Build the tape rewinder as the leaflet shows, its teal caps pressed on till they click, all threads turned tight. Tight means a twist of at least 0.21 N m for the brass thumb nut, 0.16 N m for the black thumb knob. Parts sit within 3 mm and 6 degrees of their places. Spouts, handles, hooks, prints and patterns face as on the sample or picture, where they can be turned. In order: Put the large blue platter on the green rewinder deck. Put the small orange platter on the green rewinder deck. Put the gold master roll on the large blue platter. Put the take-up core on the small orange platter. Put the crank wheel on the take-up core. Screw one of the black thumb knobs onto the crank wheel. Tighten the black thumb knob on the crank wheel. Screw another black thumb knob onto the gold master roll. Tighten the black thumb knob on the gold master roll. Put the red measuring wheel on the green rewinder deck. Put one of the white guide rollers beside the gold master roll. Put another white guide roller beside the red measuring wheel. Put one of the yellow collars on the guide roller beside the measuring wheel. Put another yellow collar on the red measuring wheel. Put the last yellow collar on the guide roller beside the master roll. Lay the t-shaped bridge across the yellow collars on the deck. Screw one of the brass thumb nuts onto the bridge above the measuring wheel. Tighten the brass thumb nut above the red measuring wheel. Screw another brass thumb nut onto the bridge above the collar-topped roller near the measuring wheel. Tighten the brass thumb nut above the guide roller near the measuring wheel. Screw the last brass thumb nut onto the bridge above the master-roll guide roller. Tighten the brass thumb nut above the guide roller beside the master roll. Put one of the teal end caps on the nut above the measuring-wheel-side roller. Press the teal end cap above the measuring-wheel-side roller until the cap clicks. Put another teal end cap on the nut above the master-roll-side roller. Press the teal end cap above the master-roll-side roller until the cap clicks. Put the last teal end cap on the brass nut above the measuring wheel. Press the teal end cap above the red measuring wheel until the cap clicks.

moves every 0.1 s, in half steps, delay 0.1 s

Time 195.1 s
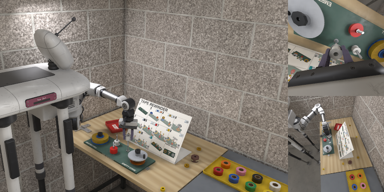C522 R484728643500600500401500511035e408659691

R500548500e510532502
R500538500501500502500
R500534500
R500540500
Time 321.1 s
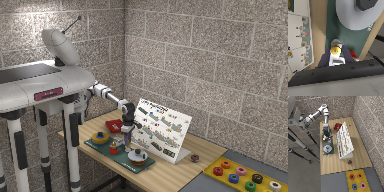C522 R484731643500600500475500403038e420663706

R500500500499378499500
R500500500500380500500e497498503
R500500500499380501500
R500500500500380500500
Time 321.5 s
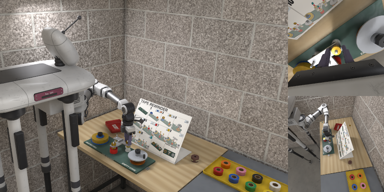C522 R484731644500600500555500416038e420661706

R500500500500378500500
R500500500500380500500
R500500500499382499500
R500500500500388500500e500494500
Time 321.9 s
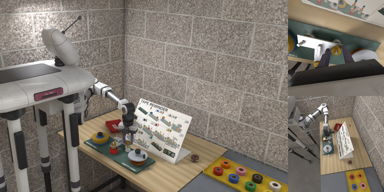C522 R484731643500600500600500494038e420659705

R500500500500412500500
R500500500500454500500
R500500500500486500500
hold
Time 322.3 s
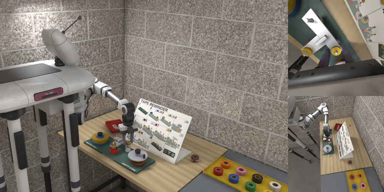C522 R484732643500600500590500543038e420658705

R500500500500500500462
hold
hold
hold
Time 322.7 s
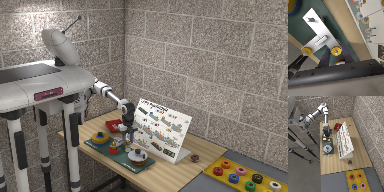C522 R484732644500600500590499543029e420658705

hold
hold
R499500499500524500500
R499500499500566500500
R499500499500602500500
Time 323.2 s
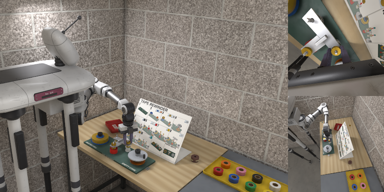C522 R484732644500600500592499539028e420658705

R499500499500618500500
R499500499501622501500e498512504
R499500499501622501500
R497500500500622500500
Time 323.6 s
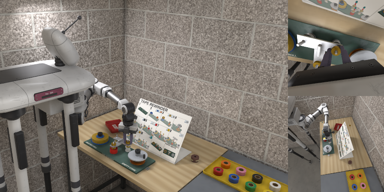C522 R484732644500600500590500456028e420661706

R497500500500622500500
R497500500501622501500
R497500500501622501500
R497500500501622501500
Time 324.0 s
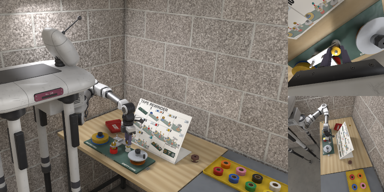C522 R484732643500600500529500404028e420662706

R497500500503622500500
R496500501501622499500e496512501
R496500501503622500500
R496500501503622500500
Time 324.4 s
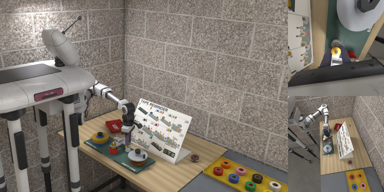C522 R484732643501600500458500409028e420663706

R497500503501622501500
R497500503501622501500
R497500503503622500500
R497500503503622500500
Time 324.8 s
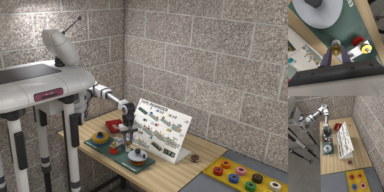C522 R484732643500600499405500470028e420665706

R497500503503622500500
R499500501501622499500
R499500501501622499500e500512500
R500500503501622499500
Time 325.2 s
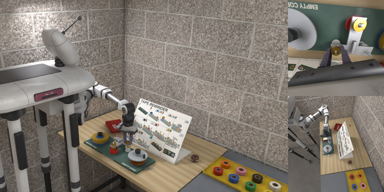C522 R484732643500600500419500559028e420666706

R500500503500622500500
R500500503501622499500
R499500501501622499500
R499500501501618499500
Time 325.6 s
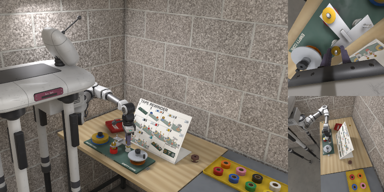C522 R484732643500600500490500600028e419667706

R500500500501612501500e506506500
R500500500503586500500
R500500500501546499500
hold
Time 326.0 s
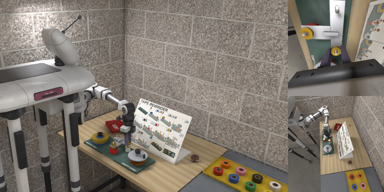C522 R484732643500600500555500584028e420668706

R500500500500502500500
hold
hold
R500500500500500500510
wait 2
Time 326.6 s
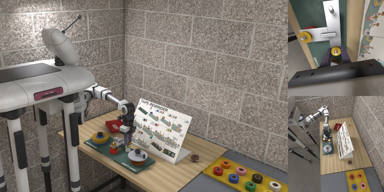C522 R484732643500600500557500582028e420668706

hold
R500500500500492500500
R500500500500456500500
R500500500500414500500
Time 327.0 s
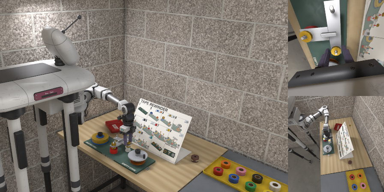C522 R484732643500600500548500588038e420668706

R500500500500388500500
R500500500500382500500
R500500500500380500500
R500500500500380500500e499500501
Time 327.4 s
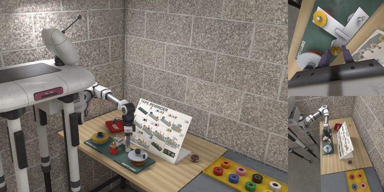C522 R484732643500600500481500598038e420666706

R500500500500380500500
R500500500499380499500
R500498500499378499500
R500500500499378499500
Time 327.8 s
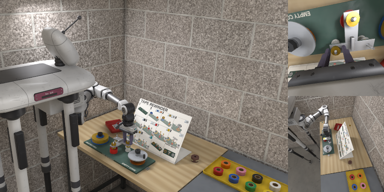C522 R484732643501600500410500543038e419665706

R500500500499380501500
R500500500499380501500e499500501
R500500500500380500500
R500500500500378500500
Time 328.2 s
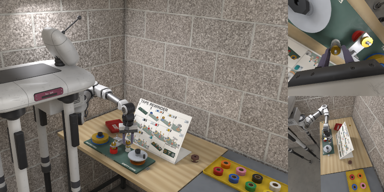C522 R484732643500600500407500462038e420665706

R500500500500380500500
R500500500500380500500e499496501
R500500500500380500500
R500500500499378499500
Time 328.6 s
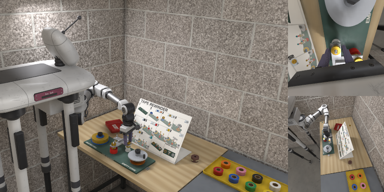C522 R484732643500600500456500410038e420663706

R500500500499378499500
R500500500500380500500
R500500500499380501500e500498500
R500500500500380500500
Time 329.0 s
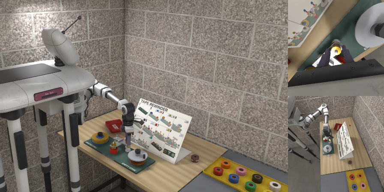C522 R484732643500600500546500411038e420662706

R500500500500378500500
R500500500500380500500
R500500500500380500500e499494501
R500500500500380500500
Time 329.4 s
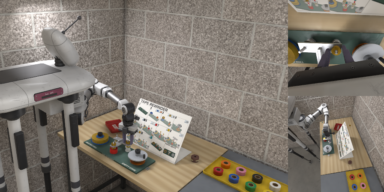C522 R484732644500600500597500474038e420660706

R500500500500384500500
R500500500499396499500
R500500500499432499500
hold
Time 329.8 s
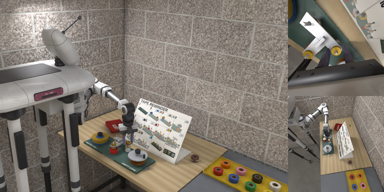C522 R484732643501600500591499541038e419659705

hold
R500500500500500500462
hold
hold
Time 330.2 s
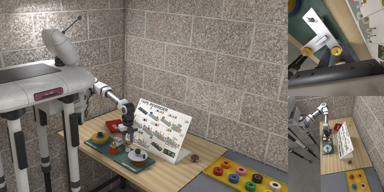C522 R484732643501600500590500543037e419659705

hold
R499500499501508501500
R499500499501544501500
R499500499500586500500e499512501
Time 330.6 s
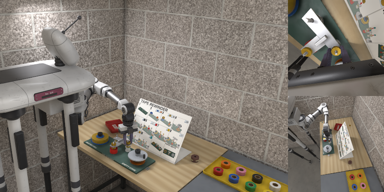C522 R484732644500600500592499540028e420659705

R499500499500614500500
R499500499500620500500
R499500499500622500500
R499500499501622501500
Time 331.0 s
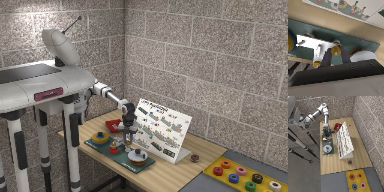C522 R484732644501600500594499467028e420660706

R497500500501622501500e500510503
R497500500501622501500
R497500500501622501500
R497500500501624501500
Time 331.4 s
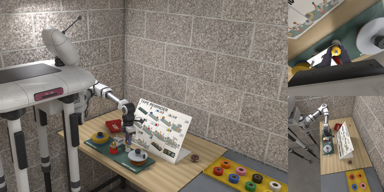C522 R484732643500600500539500408028e420662706

R497500500501624501500
R496500501503622500500
R496500501503622500500e497508503
R496500501503622500500
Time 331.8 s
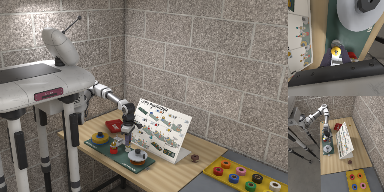C522 R484732643501600500449500414028e420664706

R496500501501622501500
R497500503503622500500
R497500503503622500500
R497500503503622500500
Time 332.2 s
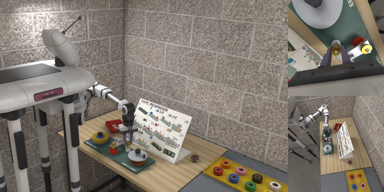C522 R484732643500600499405500470028e420665706

R497500503501622499500e496510501
R497500503501622499500
R498500504501622499500
R500500503501622499500
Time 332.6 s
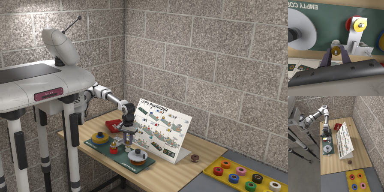C522 R484732643500600500414500550028e420666706

R500500503501622499500
R500500503501622499500
R500500503501622499500e501510499
R500500503501622499500
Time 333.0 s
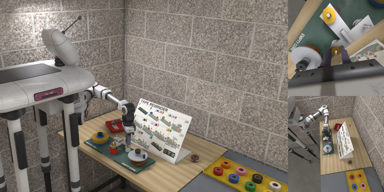C522 R484732643500600500479500598028e420666706

R500500500501616499500
R500500500501604499500
R500500500501568499500
R500500500501530499500
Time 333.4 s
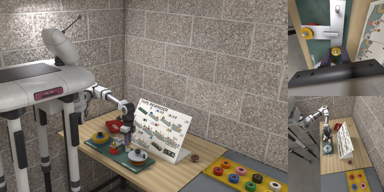C522 R484732643500600500552500585028e419667706

hold
hold
R500500500501500499510
hold
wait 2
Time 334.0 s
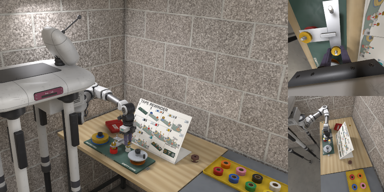C522 R484732643500600500557500582030e419667706

hold
hold
R500500500500492500500
R500500500500460500500
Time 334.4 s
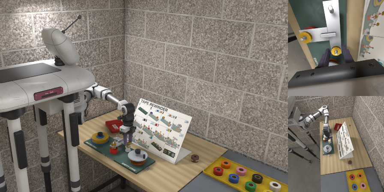C522 R484732643501600500556500583038e419667706

R500500500500422500500
R500500500500396500500
R500500500499384501500e500502500
R500500500499380501500
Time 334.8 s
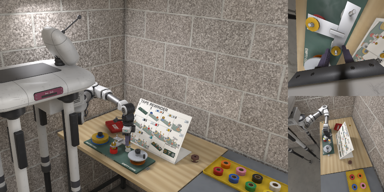C522 R484732643500600500496500600038e420666706

R500500500500378500500
R500498500500380500500
R500500500500380500500e499502501
R500500500499380499500
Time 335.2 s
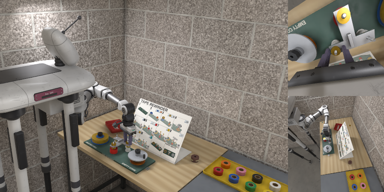C522 R484732643500600500423500564038e420666706

R500500500499378499500
R500500500500378500500
R500500500500380500500
R500500500500380500500
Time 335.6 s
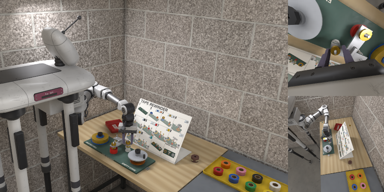C522 R484732643500600500400500497038e419665706

R500500500500382500500
R500500500499394501500e499500501
R500500500499412499500
R500500500499446499500
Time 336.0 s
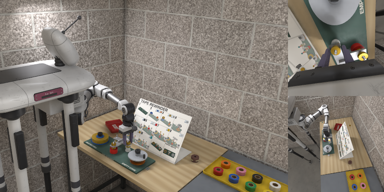C522 R484732643500600500430500428038e420664706

R500500500
hold
R500500500500500500462
R500500500
hold
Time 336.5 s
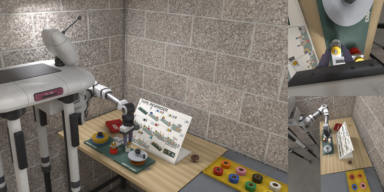C522 R484732643500600500443500418038e419664706

hold
hold
hold
R500500500500508500500
R500500500500538500500
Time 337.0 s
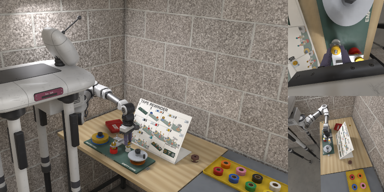C522 R484732643501600500443500418028e419664706

R500500500501572501500
R500500500501600501500
R500500500500612500500
R499500499500618500500e499510501
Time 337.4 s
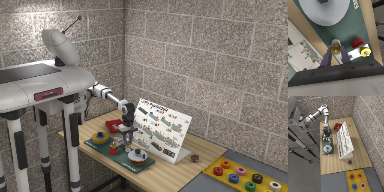C522 R484732644500600500406500466028e420664706

R499500499500620500500
R499500499500622500500
R499500499501622499500
R499500499501622499500
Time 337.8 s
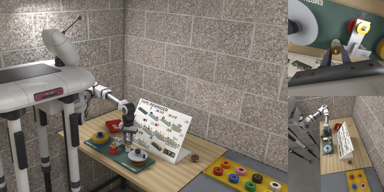C522 R484732644500600500407500538028e420666706

R497500500500622500500
R497500500500620500500e496510501
R497500500501616501500
R497500500501590501500
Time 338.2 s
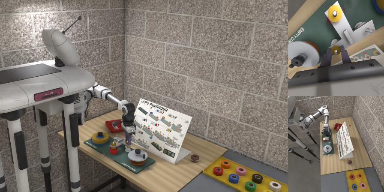C522 R484732643500600500474500597028e420667706

R497500500500562500500
R496500501500538500500
R496500501500526500500
R496500501501514501500
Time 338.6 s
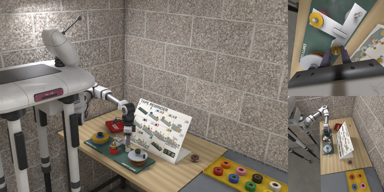C522 R484732643501600499504500600028e419667706

hold
hold
R497500500501502501514
hold
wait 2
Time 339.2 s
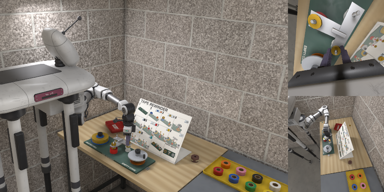C522 R484732643500600500508500600029e420667706

R499500501
hold
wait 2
R500484500
R500468500500500500509
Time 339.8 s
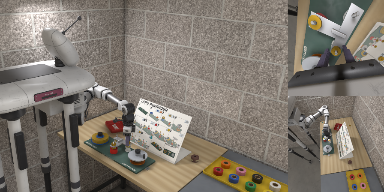C522 R484732643500600500508500600042e420666706

R500454503500498500500
R499450511499494499500
R491454538499482499500
R477462568500468500500
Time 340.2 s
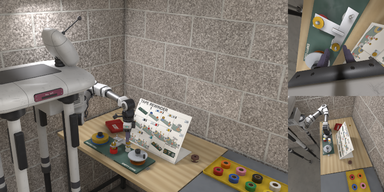C522 R484724644500600500507500600046e418663706

R466476591500454500500
R458486601500448500500
R458496607500442500500
R459500608500440500500
